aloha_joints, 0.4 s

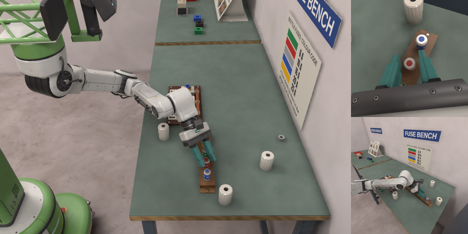R joints -64 57 96 130 124 64 -6, 812 -111 54, 36 -58 -73, -84 -54 0, 36. Torso joints 393. Base. Camera 722 -827 871, -1 76 -65, 100 -2 -4
[-1.109, 0.987, 1.667, 2.262, 2.163, 1.118, -0.105, 0.38, 0.393, 0.000, 0.000, 0.000]

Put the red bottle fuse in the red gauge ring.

[-1.116, 0.978, 1.681, 2.257, 2.175, 1.112, -0.097, 0.14, 0.393, 0.000, 0.000, 0.000]
